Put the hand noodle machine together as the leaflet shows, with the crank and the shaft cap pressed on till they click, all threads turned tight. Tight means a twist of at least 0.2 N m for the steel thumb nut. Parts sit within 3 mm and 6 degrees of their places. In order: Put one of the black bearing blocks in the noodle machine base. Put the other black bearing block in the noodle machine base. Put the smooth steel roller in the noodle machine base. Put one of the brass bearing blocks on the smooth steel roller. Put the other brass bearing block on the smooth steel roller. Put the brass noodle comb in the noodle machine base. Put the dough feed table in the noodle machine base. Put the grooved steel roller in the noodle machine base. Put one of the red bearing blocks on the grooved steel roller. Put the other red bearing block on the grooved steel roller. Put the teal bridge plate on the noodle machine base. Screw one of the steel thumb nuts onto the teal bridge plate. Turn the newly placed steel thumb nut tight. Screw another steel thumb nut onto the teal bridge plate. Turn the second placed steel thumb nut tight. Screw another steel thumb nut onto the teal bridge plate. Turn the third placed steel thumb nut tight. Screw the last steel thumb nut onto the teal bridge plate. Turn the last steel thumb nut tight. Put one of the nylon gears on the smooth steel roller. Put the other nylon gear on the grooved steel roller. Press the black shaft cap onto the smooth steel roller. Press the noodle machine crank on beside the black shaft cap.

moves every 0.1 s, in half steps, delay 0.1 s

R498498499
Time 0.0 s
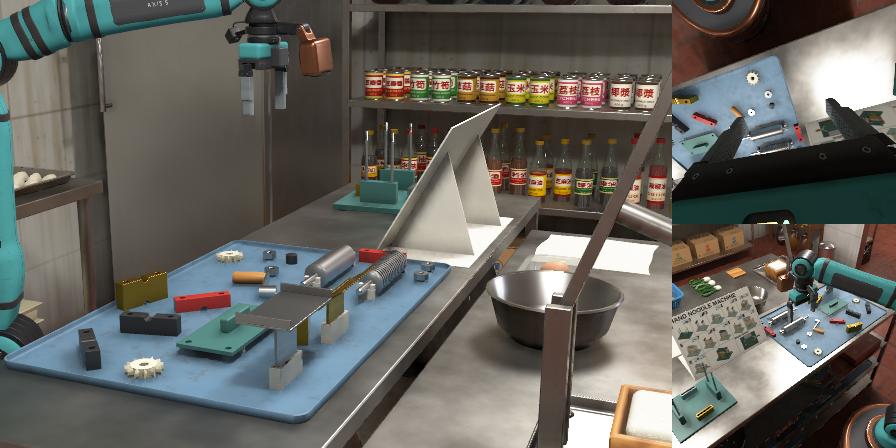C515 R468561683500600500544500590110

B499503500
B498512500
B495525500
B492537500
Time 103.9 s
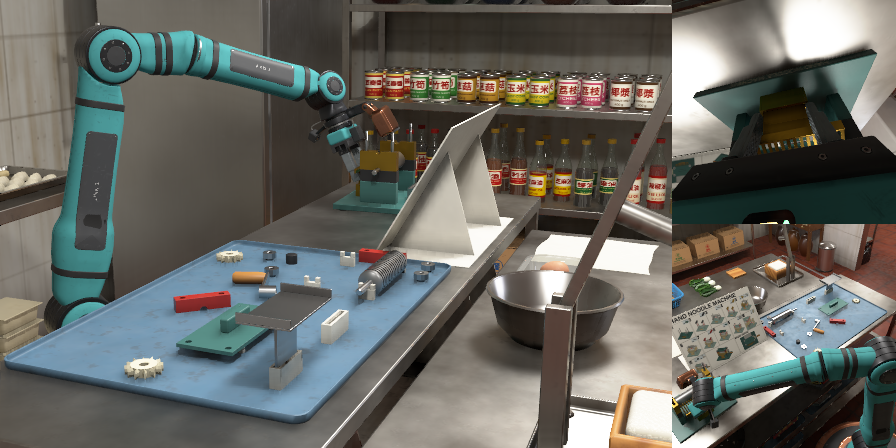C515 R518617797540591487533500595059

hold
hold
R498500499500500500510
R498500499500500500506
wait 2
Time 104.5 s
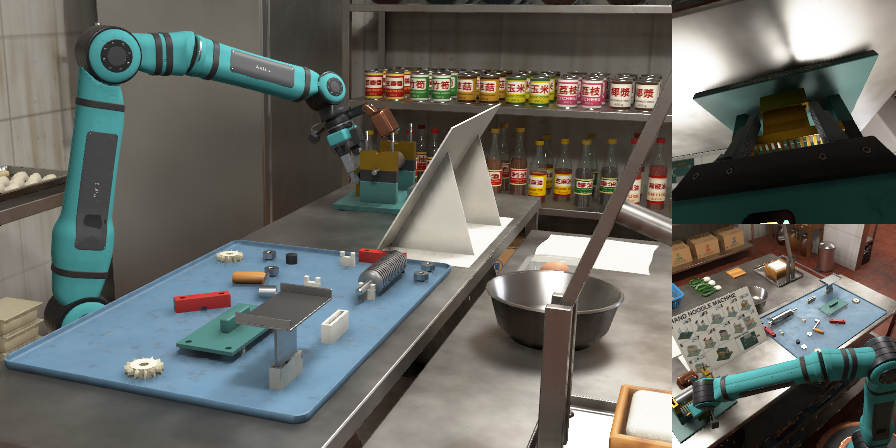C515 R518617797540591487533500595065

hold
hold
R490478502
R480456503
R465430498502502501500
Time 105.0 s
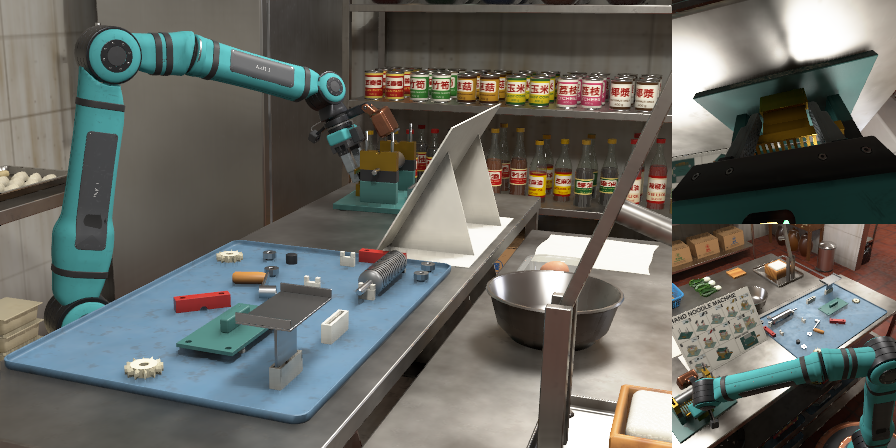C515 R518616797540591486533500595065

R456418484502504501500
R450428440505512503500
R447448394507520504500
R446470357509526505500
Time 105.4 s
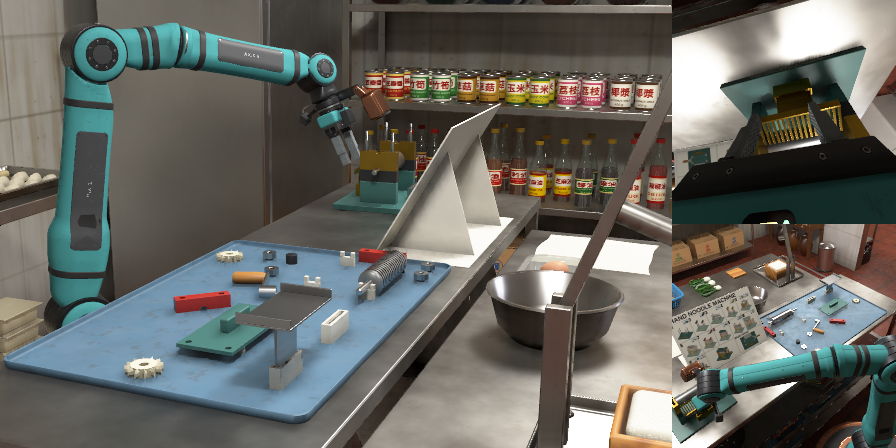C515 R511605792538591487536499593065

R447480342509528505500
R447484337509528505500
R448486336507528504500
R447486333506530505500
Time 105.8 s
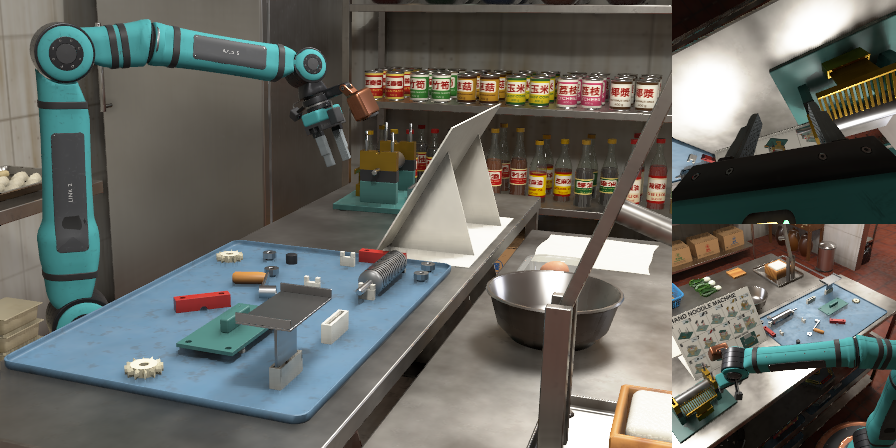C515 R503602767534593486550494587065

R447488333506530505500
R447488333506530505500
R449486334504530505500
R450486332504530505500
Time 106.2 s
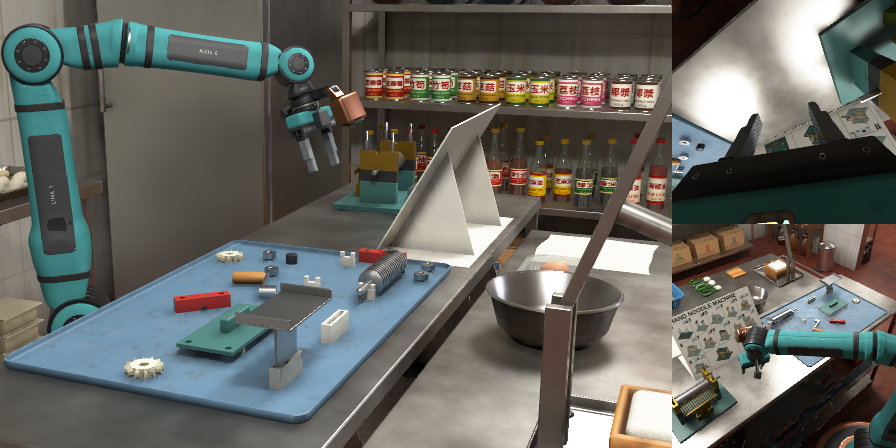C515 R495600740529595486563492577065

R451486333504530505500
R454488332504530505500
R457488331504530505500
R460488329503530504500
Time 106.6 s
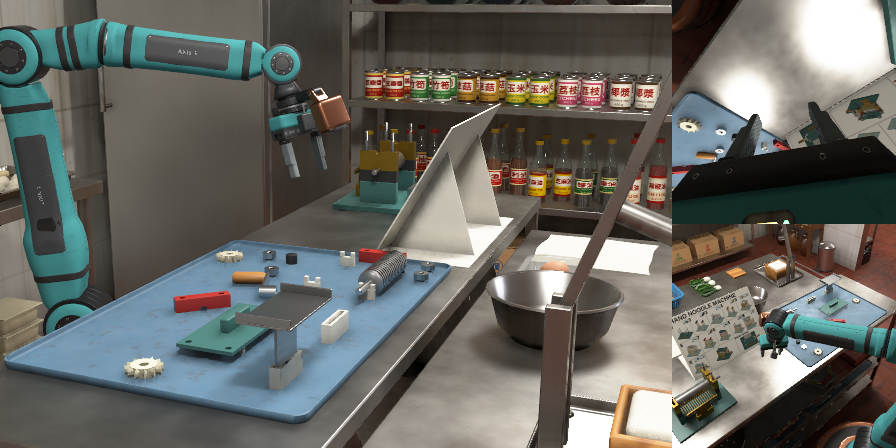C515 R488598713524596485575491565065

R465488329502530505503
R468488328502530505500
R472488328502530505500
R477488326500530504500
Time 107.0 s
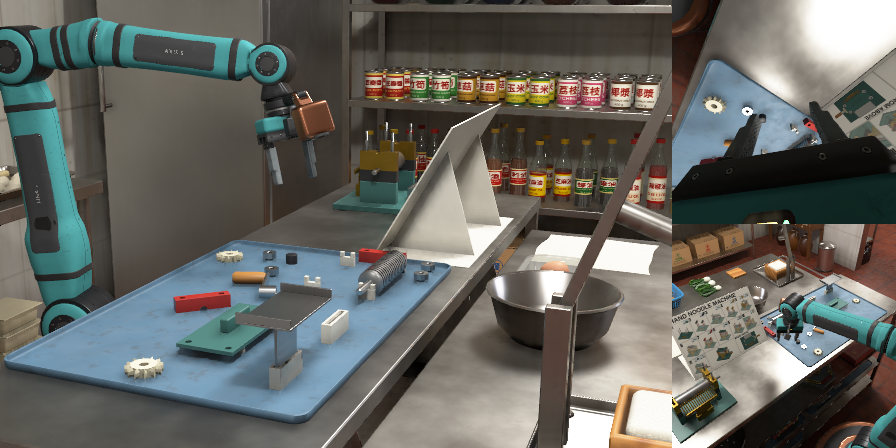C515 R482596686519597484585492551068

R480486325500530504500
R485486325500530504500
R487486324500530504504
R492488325500530504500
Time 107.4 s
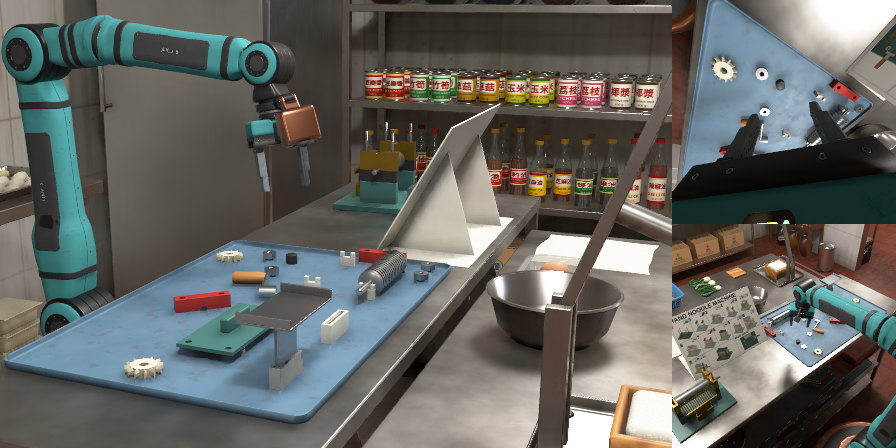C515 R479595658514598483593493536068

R494488324498528504505
R498488326498528504500
R502488326498528504500
R507490326498528504500
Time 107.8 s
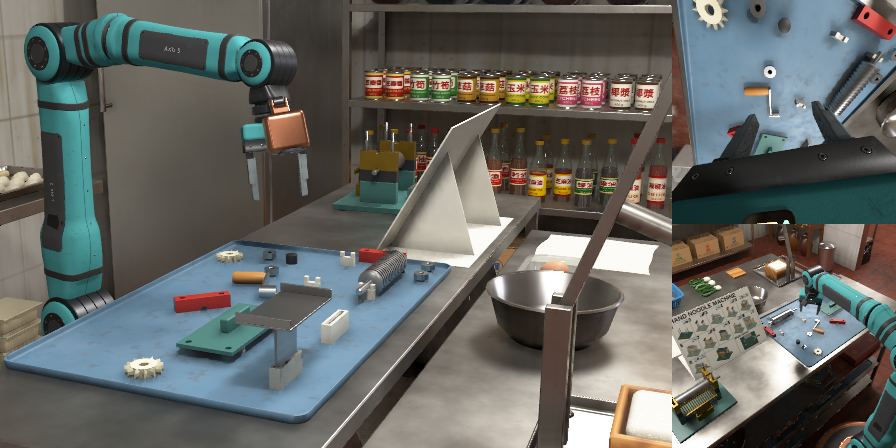C515 R479593630509598482598495521075

R511490326498528504504
R513490327498528504500
R513488327498528504503
R514488325498528504500
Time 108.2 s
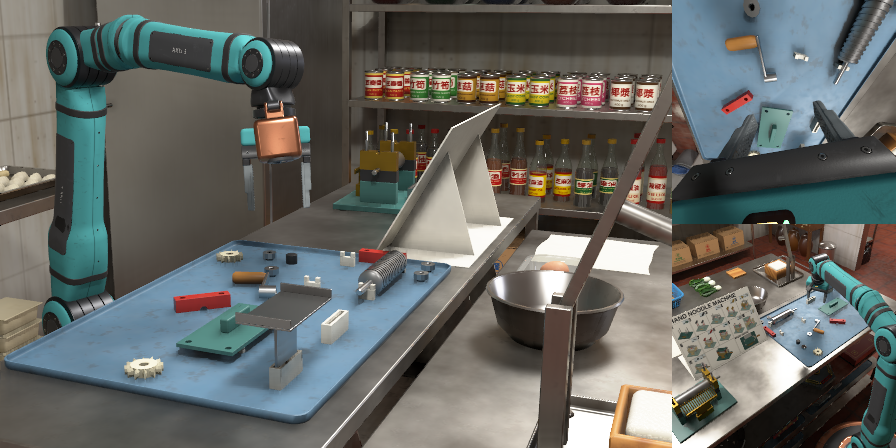C515 R481591602505598481600496506082

R514488325496528503500
R516490326496528503500
R515490328496528503504
R515490328496526503500
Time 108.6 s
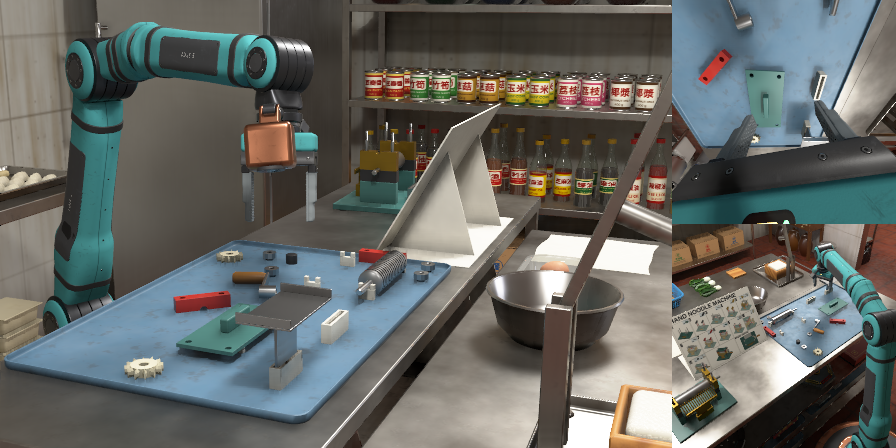C515 R483589574500598480599498490086

R515490328495526504500
R515490328495528504500
R516492330495528504504
R515500341495526502500
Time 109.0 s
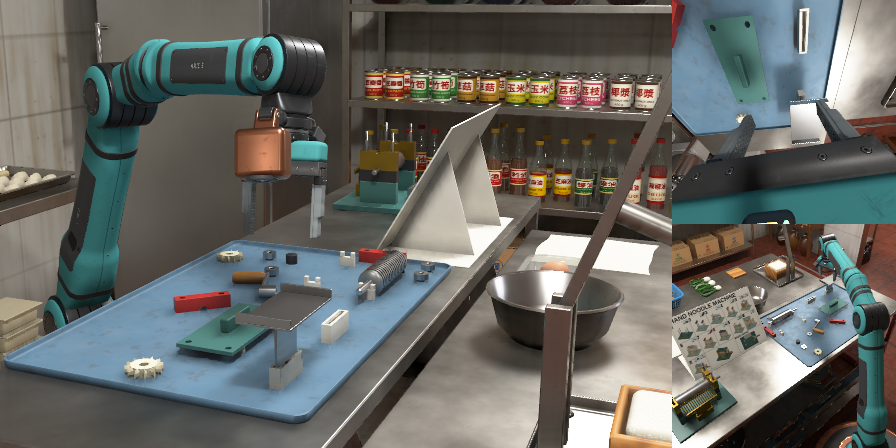C515 R486588546495598479597500475090

R512512360495522502500
R508528403496516503500
R506542445
R502534479
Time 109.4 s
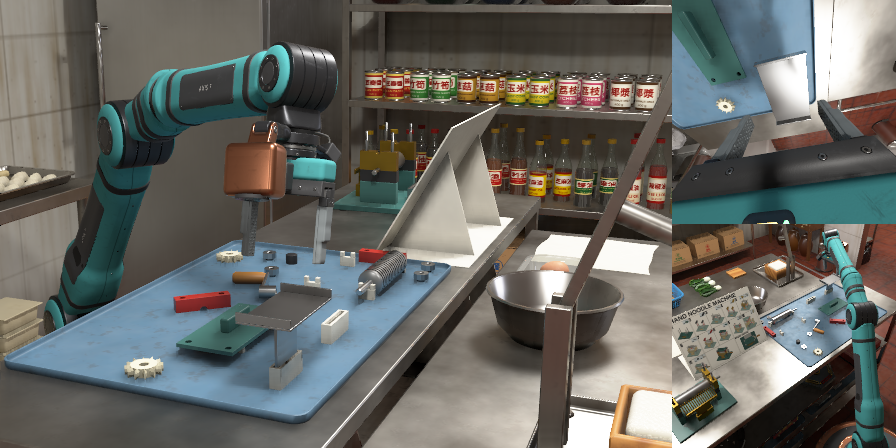C515 R487590525491597478593500464090

hold
R500504500498500499500
hold
hold
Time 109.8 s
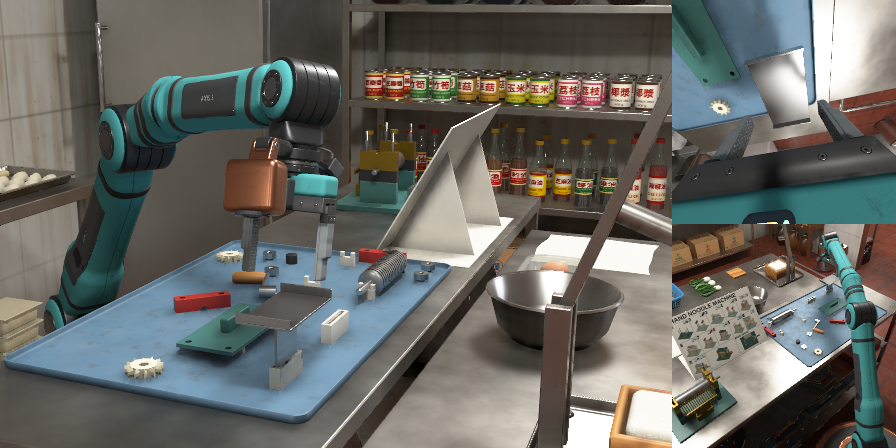C515 R488594523491597478593500463090

R499498502
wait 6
R501496507
hold
hold
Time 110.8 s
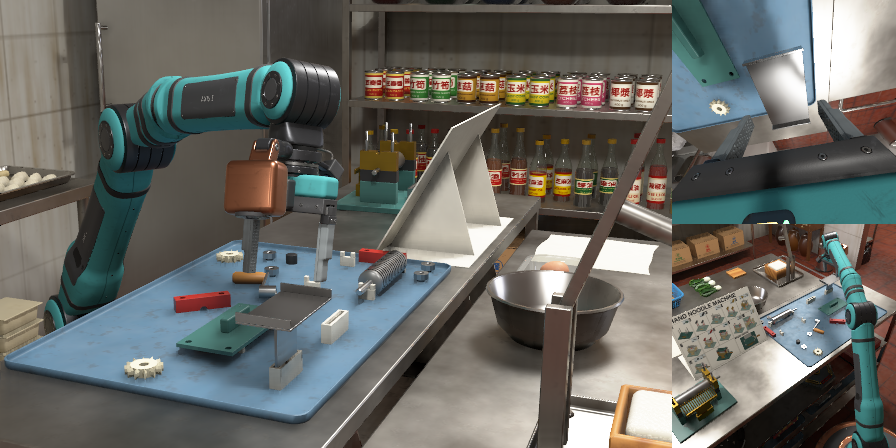C515 R488594523491597478593500463090

hold
hold
R499512502
R499530502
R501548503
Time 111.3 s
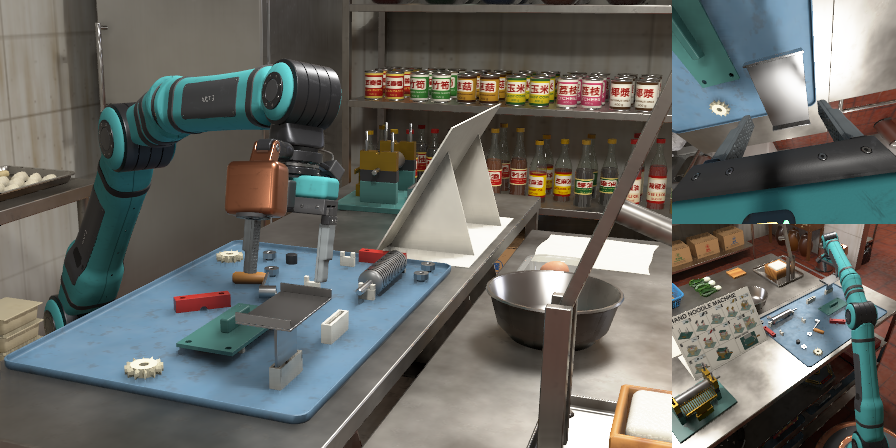C515 R488595523491597478593500463090

R501556503
R501550503
R499540502
R498524504
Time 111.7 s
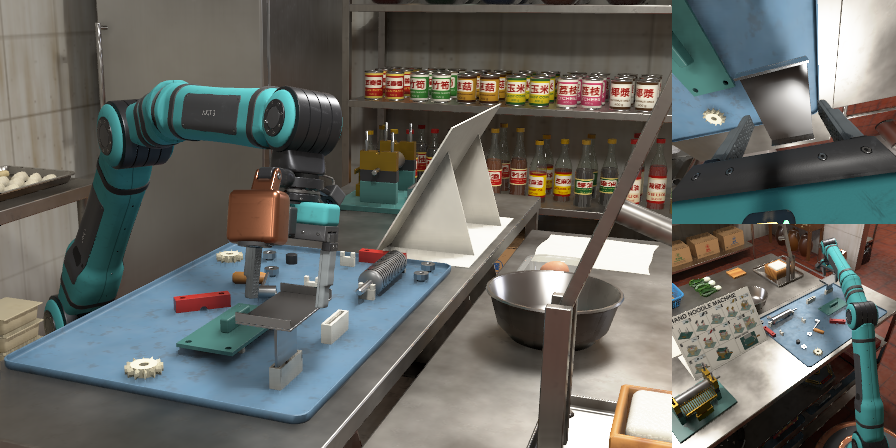C515 R488604523491597478593500463090

hold
hold
R499498502500500500460
R499496502500500500460
